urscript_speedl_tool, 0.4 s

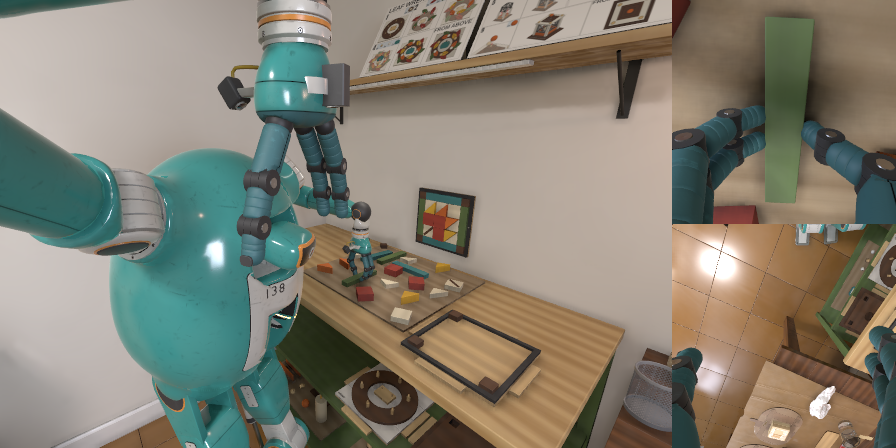R -33 83 292, 0 100 0, 39 0 92, 126, tips 0 -75 146, 12 74 147, -12 74 147. L 85 505 1057, 0 100 0, -66 0 75, 25, tips 0 22 146, 12 -21 147, -12 -21 146. Base. Camera 534, 0 28 96, 100 0 0

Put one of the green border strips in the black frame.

speedl(in_tool([0.000, 0.000, 0.000, 0.00, 0.00, 0.00]), a=5) # right
rq_move(0) # right
set_thumb([0.000, 0.000, 0.000]) # right
set_index([0.000, 0.000, 0.000]) # right
set_middle([0.000, 0.000, 0.000]) # right
speedl(in_tool([0.000, 0.000, -0.043, 0.00, 0.00, 0.00]), a=5) # left
rq_move(234) # left
set_thumb([0.000, -0.003, -0.001]) # left
set_index([0.000, 0.003, -0.001]) # left
set_middle([0.000, 0.002, -0.001]) # left
set_base([0.000, 0.000, 0.000])
